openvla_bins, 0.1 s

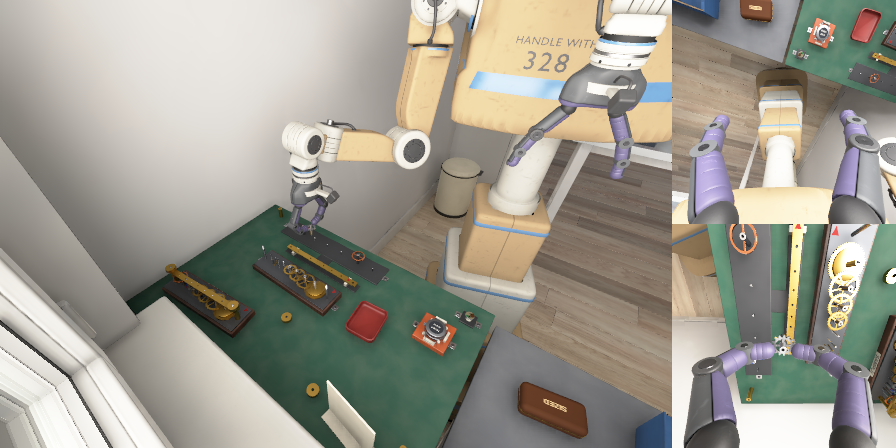R -67 11 788, 0 78 62, -62 49 -61, 17, tips 0 -18 130, 0 15 130. L 370 -97 504, 3 77 64, -95 -18 25, 126, tips 0 75 146, 0 -74 147. Base. Camera 1448, -2 -77 -64

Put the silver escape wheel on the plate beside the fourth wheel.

119 134 121 129 129 126 3 128 127 129 128 129 129 128 128 128 128 128 128 255 128 128 128 128 128 128 128 128 128
